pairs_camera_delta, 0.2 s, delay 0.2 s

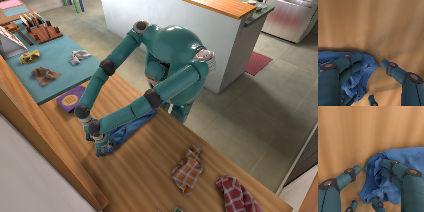R -361 179 1125, 10 64 76, 64 -63 44, 40, tips 0 -29 145, 12 28 146, -12 28 146. L -287 251 1064, 3 62 79, -66 60 -45, 40, tips 0 29 145, 12 -28 146, -12 -28 147. Base. Camera 1761, 0 -67 -74

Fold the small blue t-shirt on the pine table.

R: position x=+1 y=+3 z=+3 rotation rx=+0.0 ry=+0.0 rz=+0.0 grip=+1 thumb thumb_x=+0 thumb_y=+0 thumb_z=+0 index index_x=+0 index_y=+1 index_z=+1 middle middle_x=+0 middle_y=+0 middle_z=+0 | L: position x=+0 y=+5 z=+5 rotation rx=+0.0 ry=+0.0 rz=+0.0 grip=+1 thumb thumb_x=+0 thumb_y=+0 thumb_z=+0 index index_x=+0 index_y=-1 index_z=+0 middle middle_x=+0 middle_y=+0 middle_z=+0
